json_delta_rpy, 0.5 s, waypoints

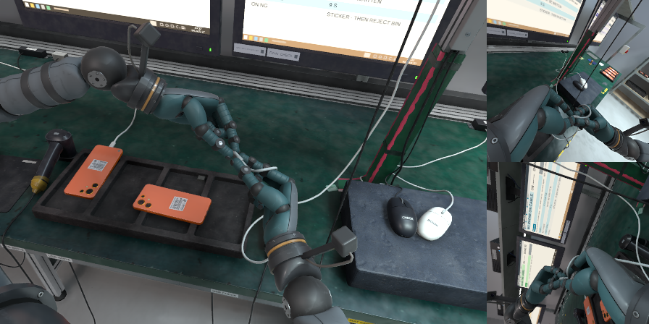R 439 -113 1050, 14 93 34, 98 -8 -18, 0, tips 15 38 126, 18 53 126, 6 44 66, -9 40 58, -21 40 53. L 447 -85 1062, -25 -81 -53, -97 23 12, 0, tips 15 -39 124, 16 -53 125, 7 -44 67, -10 -42 60, -22 -40 54. Camera 70 -272 1409, 69 29 -66, 45 -89 8

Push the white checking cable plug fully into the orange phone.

{"right": {"position": {"x": -0.3, "y": 0.7, "z": 0.5}, "rotation": {"roll": -0.1, "pitch": -0.1, "yaw": 0.1}, "thumb": {"thumb_x": 2.3, "thumb_y": 17.8, "thumb_z": -6.4}, "index": {"index_x": 0.9, "index_y": -15.0, "index_z": -5.7}, "middle": {"middle_x": 0.0, "middle_y": 1.0, "middle_z": -3.5}, "ring": {"ring_x": -1.0, "ring_y": 1.5, "ring_z": -1.8}, "little": {"little_x": 0.0, "little_y": 1.0, "little_z": -2.0}}, "left": {"position": {"x": 0.4, "y": -0.4, "z": -0.9}, "thumb": {"thumb_x": -0.4, "thumb_y": 4.1, "thumb_z": 0.4}, "index": {"index_x": -1.0, "index_y": -3.4, "index_z": 0.0}, "middle": {"middle_x": 0.0, "middle_y": 0.0, "middle_z": 0.1}, "ring": {"ring_x": -0.1, "ring_y": 0.1, "ring_z": -0.4}, "little": {"little_x": 0.6, "little_y": 0.0, "little_z": -0.1}}}
